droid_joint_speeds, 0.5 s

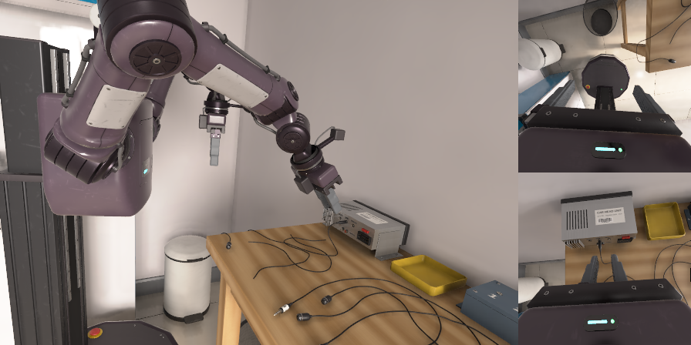R joints -34 137 43 114 -45 4 143, 577 -177 105, 59 17 -79, 27 -96 0, 24. L joints 162 22 -113 123 -53 59 -162, 306 33 164, 0 0 -100, 0 -100 0, 110. Torso joints 514. Base. Camera 282 -794 322, 18 96 -23, 98 -16 9

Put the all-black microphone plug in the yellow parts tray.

[-0.48, 0.11, 0.24, -0.25, 0.01, -0.19, -0.11, 0.85, 0.01, 0.00, 0.00, 0.00, 0.00, 0.01, 0.00, 0.00, -0.002, 0.000, 0.000, 0.000]
